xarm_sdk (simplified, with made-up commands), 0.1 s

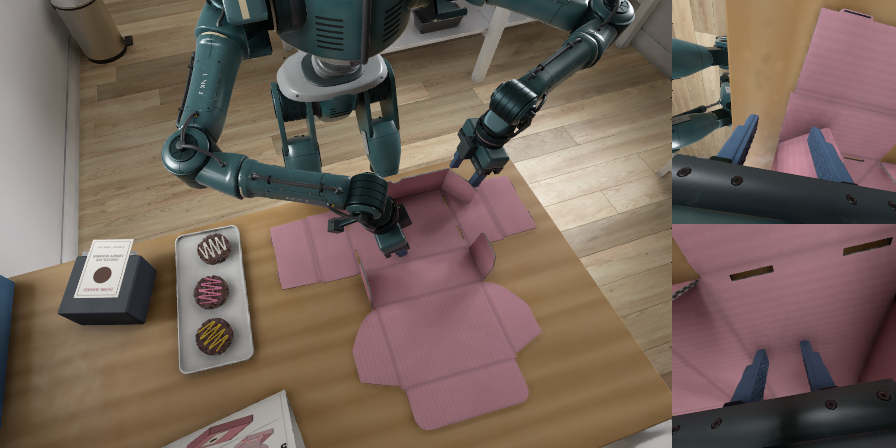R 486 -32 18, 1 37 -93, -100 2 -1, 39. L 384 158 32, -3 -16 -99, 100 -6 -2, 60. Base. Camera 796 -254 724, -48 14 -87, 29 96 -1
right.set_servo_cartesian([485.6, -32.4, 17.6, -179.5, 21.8, -91.0])
right.set_gripper_position(301)
left.set_servo_cartesian([383.6, 157.8, 32.5, -179.1, 9.2, 86.7])
left.set_gripper_position(464)
base.move(0.0, 0.0, 0.0)

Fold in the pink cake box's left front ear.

right.set_servo_cartesian([483.3, -31.6, 7.9, -179.8, 21.5, -90.9])
right.set_gripper_position(307)
left.set_servo_cartesian([397.8, 133.1, 32.0, -179.3, 9.2, 86.6])
left.set_gripper_position(466)
base.move(0.0, -0.2, 0.0)
